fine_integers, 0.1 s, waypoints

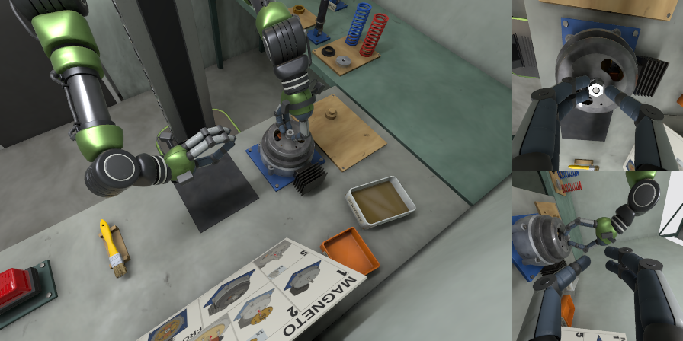R 572 -87 204, 4 100 4, 6 -5 100, 20, tips 0 -19 145, 12 18 147, -12 19 147. L 582 97 121, 0 0 -100, 100 3 0, 21, tips 0 19 145, 12 -19 146, -12 -19 146. Base. Camera 884 -219 665, -40 28 -87, 54 84 1
57183,-8680,20406,-1136,-21614,-22585,1991,0,-1860,14538,1151,1823,14654,-1152,1859,14695,58168,9704,12078,21926,22485,-2,2101,0,1903,14453,1152,-1907,14616,-1151,-1909,14597,0,0,0

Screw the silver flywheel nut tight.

57134,-8716,20360,-1138,-21616,-22581,1954,0,-1887,14546,1151,1835,14649,-1151,1893,14616,58154,9705,12086,20776,23564,-10,2533,0,2127,14453,1151,-1994,14612,-1151,-2012,14593,10,8,2
